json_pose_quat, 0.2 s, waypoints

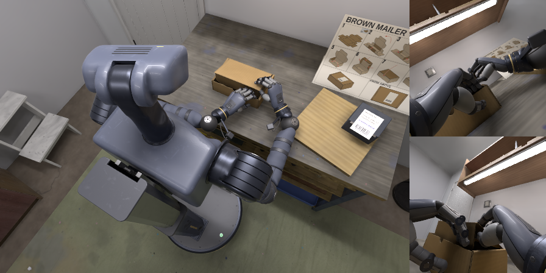R 531 -76 912, 32 91 -25, 37 12 92, 1, tips 12 40 123, 16 56 124, 5 56 125, -13 56 120, -28 54 109. L 470 -78 870, 74 -34 -58, -53 24 -82, 32, tips 15 -24 125, 21 -70 126, 4 -70 125, -13 -69 122, -27 -73 109. Base. Camera -80 -258 1722, 32 29 -90, 49 -86 -11
{"right": {"position": [0.531, -0.076, 0.912], "rotation": [0.007, 0.253, 0.748, 0.614], "gripper": 0.001, "thumb": [0.012, 0.040, 0.123], "index": [0.016, 0.056, 0.124], "middle": [0.005, 0.056, 0.125], "ring": [-0.013, 0.056, 0.120], "little": [-0.028, 0.054, 0.109]}, "left": {"position": [0.470, -0.078, 0.870], "rotation": [0.248, -0.481, 0.746, -0.387], "gripper": 0.032, "thumb": [0.015, -0.024, 0.125], "index": [0.021, -0.070, 0.126], "middle": [0.004, -0.070, 0.125], "ring": [-0.013, -0.069, 0.122], "little": [-0.027, -0.073, 0.109]}, "base": [0.000, 0.000, 0.000]}

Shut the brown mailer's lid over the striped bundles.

{"right": {"position": [0.530, -0.076, 0.906], "rotation": [0.003, 0.256, 0.750, 0.610], "gripper": 0.000, "thumb": [0.017, 0.076, 0.102], "index": [0.020, 0.036, 0.115], "middle": [0.005, 0.044, 0.119], "ring": [-0.012, 0.050, 0.117], "little": [-0.026, 0.052, 0.108]}, "left": {"position": [0.462, -0.076, 0.887], "rotation": [0.245, -0.477, 0.750, -0.387], "thumb": [0.015, -0.023, 0.125], "ring": [-0.013, -0.079, 0.123]}}
